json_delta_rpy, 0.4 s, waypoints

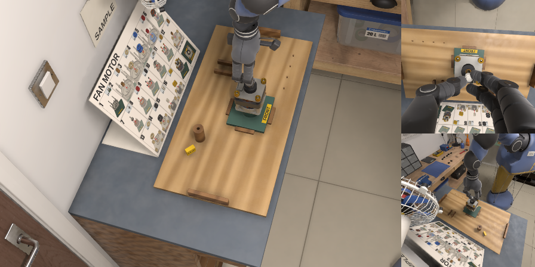R 536 -741 210, 0 0 -100, 65 76 0, 1, tips 0 -13 176, 15 13 179, -15 7 177. Base. Camera 863 11 1330, -11 -49 -87, -92 37 -10

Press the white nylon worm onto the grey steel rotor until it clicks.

{"arm": {"position": {"x": -0.3, "y": 0.4, "z": -14.4}, "grip": 0.00, "thumb": {"thumb_x": 0.0, "thumb_y": 4.5, "thumb_z": -1.8}, "index": {"index_x": 0.0, "index_y": -8.1, "index_z": -3.0}, "middle": {"middle_x": 0.0, "middle_y": 0.3, "middle_z": 0.0}}}
